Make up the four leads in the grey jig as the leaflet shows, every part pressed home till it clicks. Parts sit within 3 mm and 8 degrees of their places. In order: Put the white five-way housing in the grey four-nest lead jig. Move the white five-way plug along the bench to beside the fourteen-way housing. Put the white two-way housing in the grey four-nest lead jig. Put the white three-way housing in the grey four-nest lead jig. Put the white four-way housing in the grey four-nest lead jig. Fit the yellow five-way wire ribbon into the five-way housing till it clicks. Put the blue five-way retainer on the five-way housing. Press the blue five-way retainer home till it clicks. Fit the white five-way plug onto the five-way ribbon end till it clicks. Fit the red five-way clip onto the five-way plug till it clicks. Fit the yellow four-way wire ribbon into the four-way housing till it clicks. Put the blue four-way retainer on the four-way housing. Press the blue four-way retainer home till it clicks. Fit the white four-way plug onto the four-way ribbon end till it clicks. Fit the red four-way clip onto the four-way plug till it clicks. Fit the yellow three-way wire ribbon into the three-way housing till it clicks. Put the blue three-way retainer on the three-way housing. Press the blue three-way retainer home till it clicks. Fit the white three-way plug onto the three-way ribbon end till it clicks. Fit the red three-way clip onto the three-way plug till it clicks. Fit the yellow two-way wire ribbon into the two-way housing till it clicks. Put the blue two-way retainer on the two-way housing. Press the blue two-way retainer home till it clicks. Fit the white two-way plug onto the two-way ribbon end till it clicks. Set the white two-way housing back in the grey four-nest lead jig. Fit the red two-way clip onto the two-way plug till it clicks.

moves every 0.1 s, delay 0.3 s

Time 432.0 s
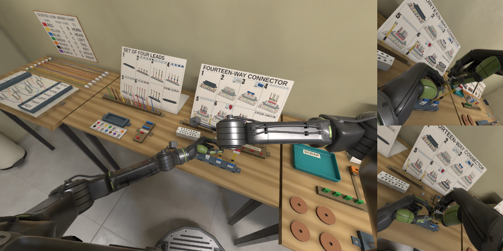C549 R533618332500600503542497591004t515536625i524554626m506555625r490543557l478541552e598562298 L532630334597505475475501403000t515458624i523446625m507446625r490458557l478459552e419614280 E506549

R500500500499500499500 Lr499499499l500499499
R499500501499499498500
R499501500
R500501499
R500501499
R500501499
R500502499
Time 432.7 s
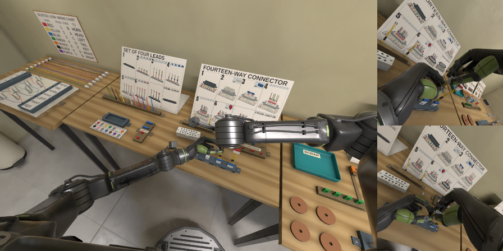C549 R532619333502600502541497591004t515536625i524554625m506555625r490543557l478541552e597562298 L532630334597505475475501403000t515458624i523446625m507446625r490458556l478458551e419614280 E506549

hold
R499501498
R499500497 L499498498
hold
hold
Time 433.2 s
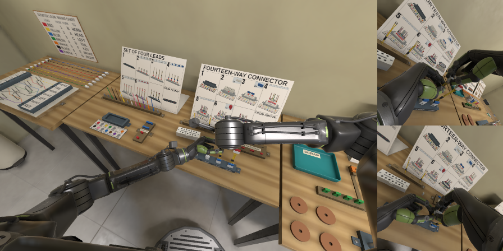C549 R533620333501600502541497591004t515536625i524554625m506555625r490543557l478541552e597563298 L532630334597506475475501403000t514458624i523446625m507446625r490458556l478458551e419614280 E506549

hold
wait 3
R501500499501500501500
R501500498501500502500 L501498499
Rt500509497i499496499m500497499 L501498498
R501499499500500501500
